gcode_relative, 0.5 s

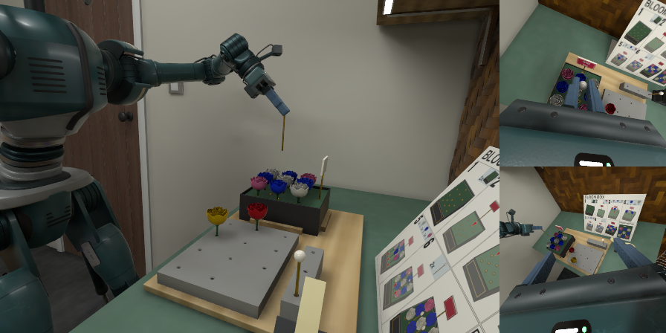R 397 -232 492, 69 52 -50, 54 -83 -12, 110. L 541 257 306, 68 4 -73, 8 -100 1, 15. Base. Camera 689 -475 322, -30 93 -23, 95 32 4

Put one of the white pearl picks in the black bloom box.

T2 G91 G1 X-13.5 Y24.2 Z-90.2 A-0.1 B0.2 C1.1 S11.7
